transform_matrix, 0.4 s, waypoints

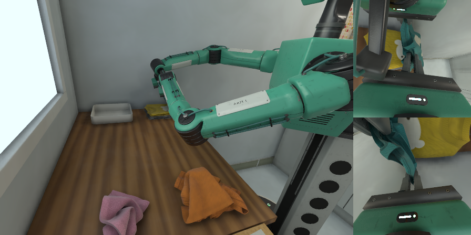R 734 -274 915, -1 -54 -84, 84 45 -30, 10. L 657 -184 914, 14 -73 -67, -90 -38 23, 9. Base. Camera 356 757 1227, 23 -88 -41, -95 -29 8
right matrix: -0.535 0.845 -0.008 0.734 0.712 0.445 -0.543 -0.274 -0.455 -0.296 -0.839 0.915; gripper: 0.010
left matrix: 0.422 -0.896 0.135 0.657 -0.565 -0.377 -0.734 -0.184 0.709 0.233 -0.666 0.914; gripper: 0.009
base: 0.000 0.000 0.000

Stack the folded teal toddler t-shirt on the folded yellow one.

right matrix: -0.527 0.850 -0.005 0.759 0.726 0.447 -0.523 -0.256 -0.442 -0.278 -0.853 0.890; gripper: 0.006
left matrix: 0.420 -0.896 0.141 0.683 -0.583 -0.386 -0.715 -0.166 0.696 0.218 -0.685 0.889; gripper: 0.005
base: 0.000 0.000 -0.001
